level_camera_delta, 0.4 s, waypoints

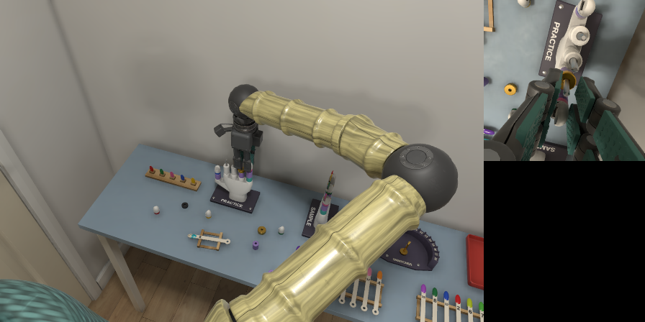R 11 851 776, 0 100 0, 34 0 94, 17. Base. Camera 1824, 0 74 68, 100 0 0

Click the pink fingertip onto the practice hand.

R500512500500499500492
